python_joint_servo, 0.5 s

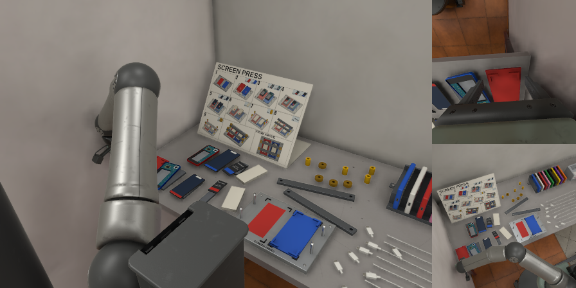R joints 53 56 30 85 -54 47 -89, 535 -389 28, 0 -26 -97, 100 2 0, 91. Torso joints 526. Camera -318 177 757, 54 -64 -55, -79 -62 -5
arm.servo_j([0.925, 0.978, 0.520, 1.482, -0.939, 0.817, -1.547])
arm.gripper.move(0.091)
torso.move(0.526)

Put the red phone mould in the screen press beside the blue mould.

arm.servo_j([0.916, 1.000, 0.506, 1.476, -0.951, 0.799, -1.534])
